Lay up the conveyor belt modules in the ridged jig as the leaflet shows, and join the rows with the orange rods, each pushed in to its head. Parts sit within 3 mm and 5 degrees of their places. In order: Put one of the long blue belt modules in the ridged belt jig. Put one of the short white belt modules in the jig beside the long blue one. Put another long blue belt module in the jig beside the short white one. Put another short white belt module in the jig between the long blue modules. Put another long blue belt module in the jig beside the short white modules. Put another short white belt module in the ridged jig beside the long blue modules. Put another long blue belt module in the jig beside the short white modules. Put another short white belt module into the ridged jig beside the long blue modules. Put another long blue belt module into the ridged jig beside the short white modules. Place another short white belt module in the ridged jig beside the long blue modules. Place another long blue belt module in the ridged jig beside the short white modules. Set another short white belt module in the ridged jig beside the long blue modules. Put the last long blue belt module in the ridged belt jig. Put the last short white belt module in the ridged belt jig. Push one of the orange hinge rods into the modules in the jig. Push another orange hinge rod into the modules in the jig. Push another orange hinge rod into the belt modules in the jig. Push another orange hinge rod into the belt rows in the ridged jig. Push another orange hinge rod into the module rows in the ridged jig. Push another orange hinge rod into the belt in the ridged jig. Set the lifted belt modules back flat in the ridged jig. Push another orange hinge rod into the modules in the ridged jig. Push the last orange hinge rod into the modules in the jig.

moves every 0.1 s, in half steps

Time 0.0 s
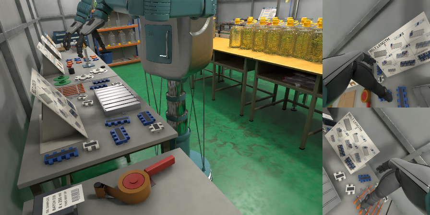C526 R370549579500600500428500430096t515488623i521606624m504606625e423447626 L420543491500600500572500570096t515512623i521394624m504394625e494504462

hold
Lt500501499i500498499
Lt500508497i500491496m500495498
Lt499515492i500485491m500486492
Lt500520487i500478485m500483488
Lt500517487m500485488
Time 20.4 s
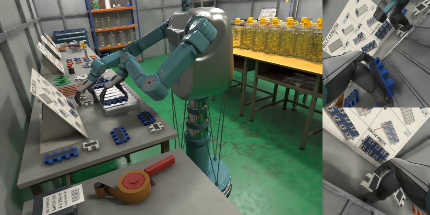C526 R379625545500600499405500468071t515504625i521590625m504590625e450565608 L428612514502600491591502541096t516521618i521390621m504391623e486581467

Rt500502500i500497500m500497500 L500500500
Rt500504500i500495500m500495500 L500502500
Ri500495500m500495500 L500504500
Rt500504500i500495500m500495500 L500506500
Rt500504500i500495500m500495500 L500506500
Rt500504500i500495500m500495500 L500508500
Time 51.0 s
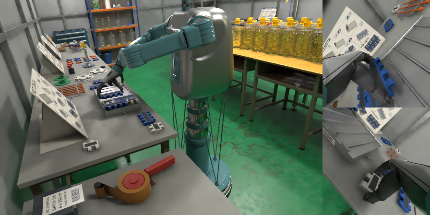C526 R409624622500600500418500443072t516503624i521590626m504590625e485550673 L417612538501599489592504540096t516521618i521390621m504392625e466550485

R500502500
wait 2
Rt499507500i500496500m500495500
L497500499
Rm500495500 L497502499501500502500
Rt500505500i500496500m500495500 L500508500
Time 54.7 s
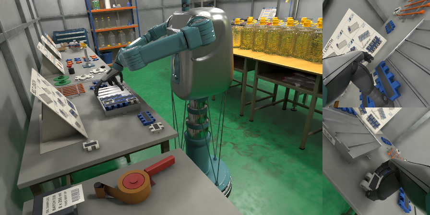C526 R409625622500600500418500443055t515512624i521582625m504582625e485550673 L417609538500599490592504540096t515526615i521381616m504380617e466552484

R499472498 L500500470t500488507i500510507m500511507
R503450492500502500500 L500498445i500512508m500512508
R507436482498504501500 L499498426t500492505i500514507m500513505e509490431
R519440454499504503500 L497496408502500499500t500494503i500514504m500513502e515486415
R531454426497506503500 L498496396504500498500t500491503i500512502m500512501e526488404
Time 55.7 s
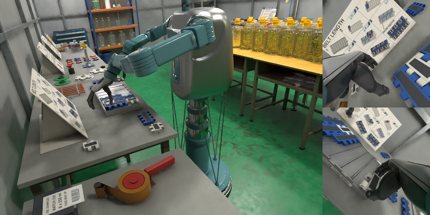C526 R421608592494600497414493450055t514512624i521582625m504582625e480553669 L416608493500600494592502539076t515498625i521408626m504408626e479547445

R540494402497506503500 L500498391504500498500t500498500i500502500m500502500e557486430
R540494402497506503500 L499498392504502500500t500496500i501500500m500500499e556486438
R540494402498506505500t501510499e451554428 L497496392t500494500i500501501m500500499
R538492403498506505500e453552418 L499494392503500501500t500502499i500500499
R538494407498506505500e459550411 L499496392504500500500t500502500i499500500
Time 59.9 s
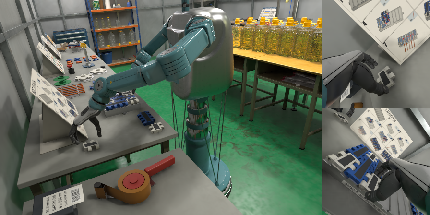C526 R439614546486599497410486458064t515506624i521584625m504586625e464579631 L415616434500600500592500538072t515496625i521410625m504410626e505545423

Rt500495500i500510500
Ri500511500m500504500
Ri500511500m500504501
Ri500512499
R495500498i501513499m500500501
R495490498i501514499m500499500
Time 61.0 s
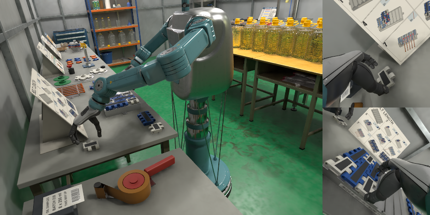C526 R439608546486599497410486458073t515504624i521593625m504590626e462578630 L415616434500600500592500538072t515496625i521410625m504410626e505545422

hold
hold
Ri500499500
hold
Rt500497501i500502500m500502500
R494500511t500492500i500508500m500508500
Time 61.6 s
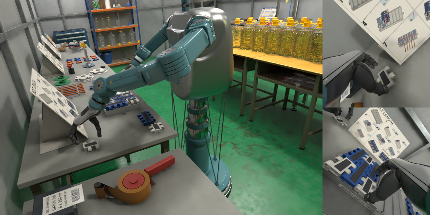C526 R439608546486599497410486458074t515502625i521591626m504591626e462578630 L415616434500600500592500538072t515496625i521410625m504410626e505545423

R484502524t501487500i500513500m500513500
R472502545t501484497i500516497m500517498
R460504563502500499500t500483493i500516493m500517494
R448504577t500484492i500516491m500516492e516458578
R442506586503500497500t499488493m500511493
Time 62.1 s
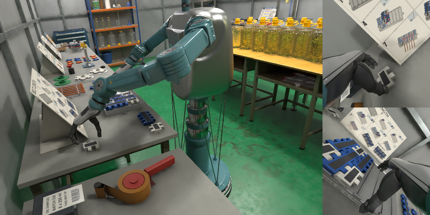C526 R431608560486599498410487458096t515481619i522612620m504613621e465572644 L415616434500600500592500538072t515496625i521410625m504410626e505545423

R440504592t498493496
R441504591504498498500t500497498
R441506591504498498500
R439506590
R439504590501500497500
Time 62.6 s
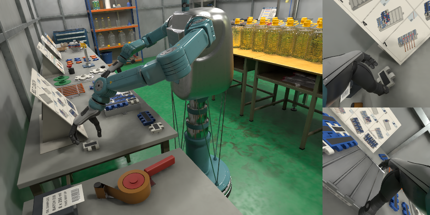C526 R413610586489599501410490457096t515474615i522619616m504619617e473560661 L415616434500600500592500538072t515496625i521410625m504410626e505545423

R441504591503498497500
R441504591504498498500
R440504592504500498500e511468519
R440504592504500498500
R441504591503500497500
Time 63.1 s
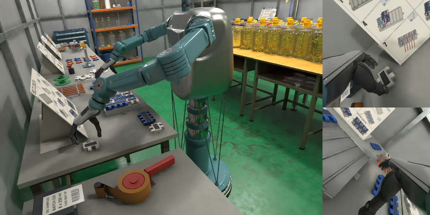C526 R398611611491600504411494456096t515474615i522619616m504619617e477552667 L415616434500600500592500538072t515496625i521410625m504410626e505545423

R441506589503500497500
R441506589504498498500
R441506589504498498500
R442504588
R447506580504500498500
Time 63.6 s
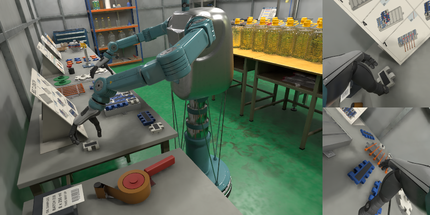C526 R382612635494600505411497455096t515474615i522619616m504619617e474551665 L415616434500600500592500538072t515496625i521410625m504410626e505545423

R456508569
R463512555
R472514545
R483518527
R493518509
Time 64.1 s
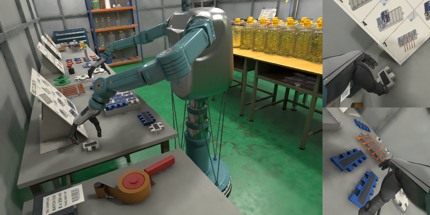C526 R375616647494600506411498455096t515474615i522619616m504619617e468554659 L415616434500600500592500538072t515496625i521410625m504410626e505545423

R498514501
hold
R501502502
R501502502
hold
hold
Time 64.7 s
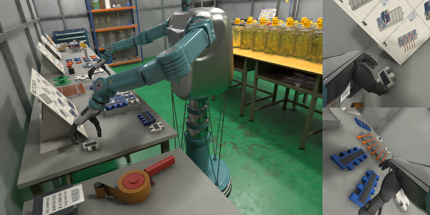C526 R374618647494600507411498455096t515474615i522619616m504619617e467555658 L415616434500600500592500538072t515496625i521410625m504410626e505545423

hold
R499512498
R497526499
R498536501500498500500
R498536501
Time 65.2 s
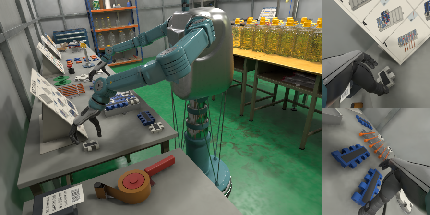C526 R374623647494600507411498454096t515474615i522619616m504619617e466557656 L415616434500600500592500538072t515496625i521410625m504410626e505545423

R500528500
R502518499
R500508500
hold
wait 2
Rt500504502i500495503m500496503
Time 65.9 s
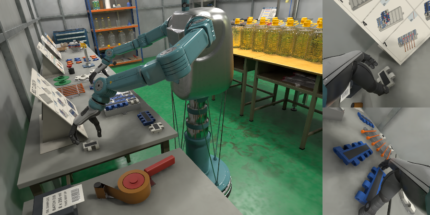C526 R374627647494600507411498454096t515474615i522619616m504619617e466559654 L415616434500600500592500538072t515496625i521410625m504410626e505545423

Rt500505503
Ri500495503m500496503
Ri500496503m500496503
Rt500498499m500496503
Rt500496498i500501500m500495503
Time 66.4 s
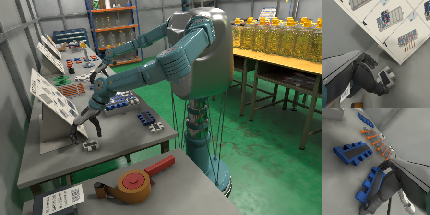C526 R374626647494600507411498454096t515478618i522614620m504614621e466559654 L415616434500600500592500538072t515496625i521410625m504410626e505545423

Rm500495503
Rm500495503
Rt500502501i500496502m500499500
Rt500506503i499493503m500499500
Rt500510504i499492503m500498499
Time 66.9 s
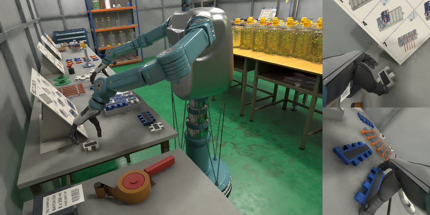C526 R374626647494600507411498454096t515477617i521612621m504610623e466559654 L415616434500600500592500538072t515496625i521410625m504410626e505545423

Rt500508503m500497500
Rt500508503i500493503m500495501
Rt500506502
Rm500494502
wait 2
R500488500
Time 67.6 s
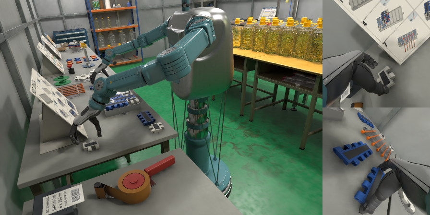C526 R374626647494600507411498454096t516480619i521612621m504610624e466559655 L415616434500600500592500538072t515496625i521410625m504410626e505545423

R503472497
R510454478t498504501e516468532
R525448457
R541458430500502500500
R551472412
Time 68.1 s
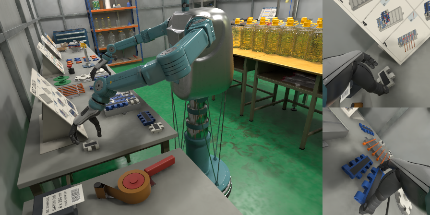C526 R381616635494600508411498455096t515480618i521612621m504610624e471552663 L415616434500600500592500538072t515496625i521410625m504410626e505545422

R555482402
R556488399
R557490401499502498500
R555490402
R555488400497502499500
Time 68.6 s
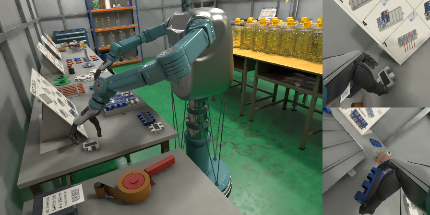C526 R395613609494600508410498456096t515480618i521612621m504610624e473552665 L415616434500600500592500538072t515496625i521410625m504410626e505545422

R555488402
R555488402500502500500
R555490402e472518466
R555490402
R555488402499502498500
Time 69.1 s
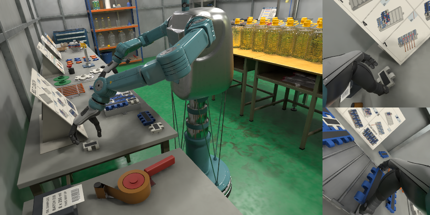C526 R410610583494600507410497457096t515480618i521612621m504610624e468558658 L415616434500600500592500538072t515496625i521410625m504410626e505545423

R555490402
R554490403
R550492410500500500500
R546494421e469520435
R537500436e477516442
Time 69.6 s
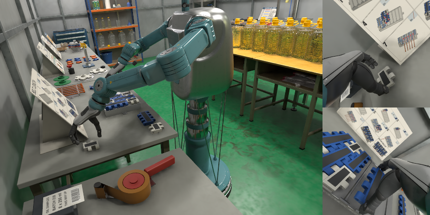C526 R424608559494600507409498458096t515480618i521612621m504610624e459565641 L415616434500600500592500538072t515496625i521410625m504410626e505545423

R529504450e486516452
R518512470e495514469
R509516485e501510487
R503514497e502506495
R500508500
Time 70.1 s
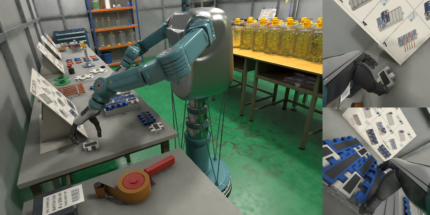C526 R427611553494600507409498458096t515480618i521612621m504610624e457569634 L415616434500600500592500538072t515496625i521410625m504410626e505545423

hold
R500500500
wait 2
R500502500 L502512499
R500504500498502501500 L501524497
R498506501 L500532500
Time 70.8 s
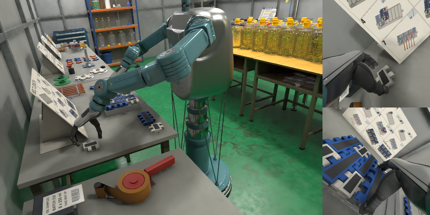C526 R427612553494600507409497459096t515480618i521612621m504610624e458569634 L415619434500600500592500538072t515496625i521410625m504410626e504546423

R498504501 L500534500
L500528500500498500500
R500500500 L500518500
hold
hold
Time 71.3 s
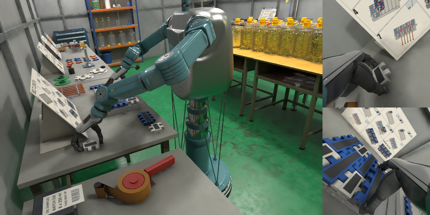C526 R427612553494600506409497459096t515480618i521612621m504610624e458570634 L415625434500600500592500539072t515496625i521410625m504410626e503549424

hold
R500500500 Lt500497500i500505500m500505500
R500502500500498500500 L500500500
R500504500 Li500505500m500505500
R500506500 Lt500497500i500505500m500505500
R500508500 Lt500497500i500505500m500505500
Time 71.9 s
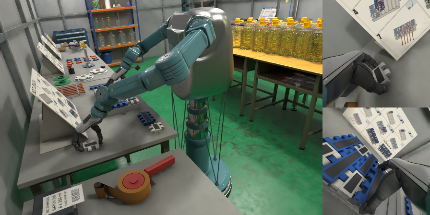C526 R426613553494600506409497458096t515480618i521612621m504610624e458570634 L415625434500600500592500539063t515494625i521416625m504416626e503549424

R502510499 Lt500497500i500505500m500505500
R502510499 Lt500497500i500505500m500506500
R500508500 Lt500501500i500505500m500506500
R500508500 Lt500499500i500501500m500501500
R500508500 Lt500494500i500502500m500500499
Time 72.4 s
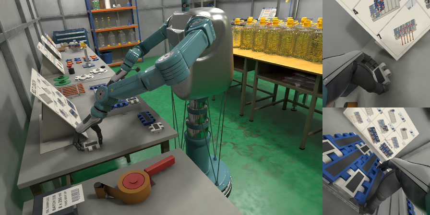C526 R427615553494600506409497458096t515480618i521612621m504610624e459571634 L415625434500600500592500539057t515493625i521421626m504422626e503549424

R500506500 Lt500488500i500503500m500501499
hold
R500502500 Lt500490499i500506499m500504499
Lm500505499
hold
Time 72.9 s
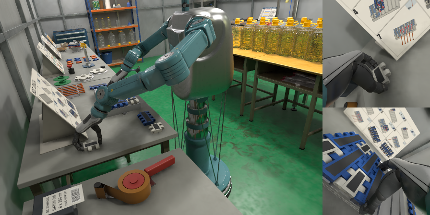C526 R427616553494600506409498458096t515480618i521612621m504610624e459571634 L415625434500600500592500539055t515491624i521421625m504421625e503549424

R500502500t500502501i500496502m500497501
Rt501500500i500500501m500500501
Rt500499499i500501499m500501499
Rt500498499i500501499m500502498
Rt499498499i500502498m500502498
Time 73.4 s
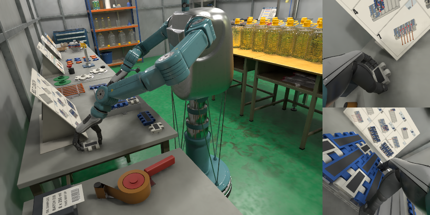C526 R427616553494600506409497458096t515477617i521612622m504611623e459571634 L415625434500600500592500539055t515491624i521421625m504421625e503549424

Rt500497498i500505497m500503498
Rt503494496i500511492m500509494
Rt499494496i500511491m500507495
Rt500498498i500509492
Rt499502501i500500499
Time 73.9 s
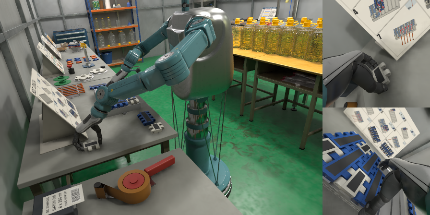C526 R427617553494600506409497458096t515472614i521623613m504620617e459571634 L415625434500600500592500539055t515491624i521421625m504421625e503549424

hold
Rt500501501i500496503
hold
hold
R500486500 L500486500
R497470503 L501468502
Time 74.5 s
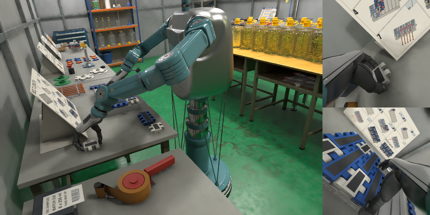C526 R427616553494600506409497458096t515474615i521619616m504620617e459571634 L415624434500600500592500539055t515491624i521421625m504421625e504549424

R483460521 L500446511
R466460543 L499434527502500499500
R450474565e506462554 L498440560501500497500e488474503
R437490580500502500500e516462561 L500458590500500496500e471482513
R429504588e523468558 L498476606500500496500e460496524
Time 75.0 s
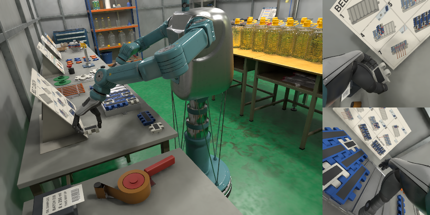C526 R417608566494600507409497458096t515474615i521619616m504620617e460563645 L415610446501600500592499539055t515491624i521421625m504421625e502543424

R429508588500502500500 L496488611503500497500e453506532
R432508589 L497494613503500497500e450504535
R432508589500502500500 L498494610
R432508589500504500500 L498494610501498497500
R431508587 L499496612502498495500
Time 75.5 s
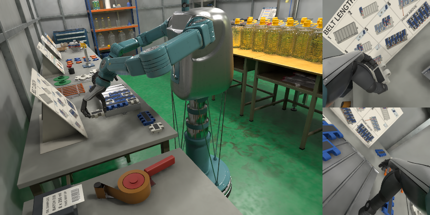C526 R398610590495600507408498460096t515474615i521619616m504620617e466557656 L415607475504600502592496540055t515491624i521421625m504421625e488545434

R431508587501502502500 L498494610e444504562
R431510587501502502500 L498494610501500497500e444502568
R438510579 L498494610501500497500t502490500m500504500e449504573
R445510570500502500500 L499496612503500497500e451506578
R455512557 L499494612503500497500e455504583
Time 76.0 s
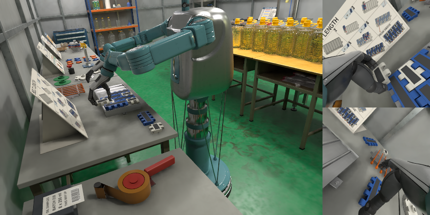C526 R381613612495600507408498462096t515474615i521619616m504620617e466554657 L415606505507600503591492540055t516491624i521421625m504421626e474546453

R466516543 L498494610501500497500e460504587
R481518526 L495494609501500497500e466504593
R491518510 L494496607t499490500e473506594
R496514502 L488500599502500499500e480504594
R500508500 L482504584e487502586
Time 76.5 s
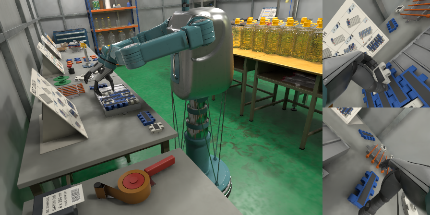C526 R376617618495600507408498462096t515474615i521619616m504620617e464556655 L413605534510599504591490541055t516491625i521421625m504421626e466548477

L474510560502500499500
L469514540
R500502500 L471514524
L477510512
L487506506
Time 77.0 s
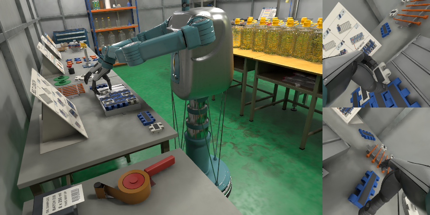C526 R376618618495600507408498462096t515474615i521619616m504620617e464556655 L406608544511599505591488541055t516491625i521421625m504421626e465549492

L494502502
hold
L498500501
hold
L500500500
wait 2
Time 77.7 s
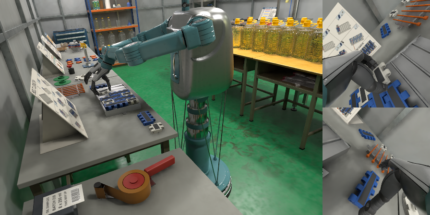C526 R376618618495600507408498462096t515474615i521619616m504620617e464556655 L405609545510599505591489541055t516491625i521421625m504421626e465549493

R502512499 L500504500497500499500
R503524501 L498506501496500500500
R501534502 L498508501496500500500
R500534500 L497506499497500499500
R501528497 L499504498497500499500
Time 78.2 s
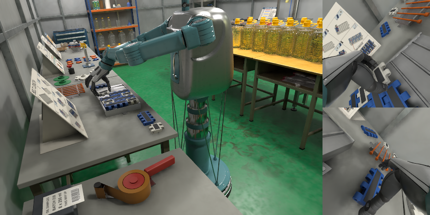C526 R376625618495600507408498462096t515474615i521619616m504620617e464558653 L405610545511599502591489541055t516491625i521421625m504421626e466549495

R500518500 L500500500
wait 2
R500500500
hold
Rt500502501i500497502m500497502
Rt500504503i500495504m500495504
Ri500495503m500495503 L498502501502500499500
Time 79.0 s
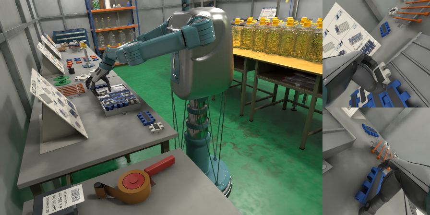C526 R376626618495600507408498462096t515476616i521617618m504617619e464560653 L405610545511599501591490541055t516491625i521421625m504421626e466549495

Rt500504502i500494504m500494503 L498506501
Ri500493504m500494503 L500510500
Rt500501500 L500512500
Rt500497498i500499500m500495503 L500512500
Rt500502501i500495502m500500499 L500510500
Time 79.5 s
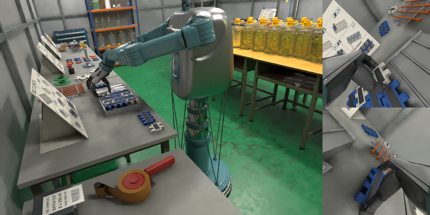C526 R376626618494600507408497462096t515477617i521612621m504610623e464559653 L405613545511599502591489541055t516491625i521421625m504421626e466551496

Rt500507502i500493502m500500499 L500510500
R500502500t500511504i500492503
R500500500t500509503m500498500 L500500500
Rt500506503
Rt500505502i500490504
Lt499491499m500504499
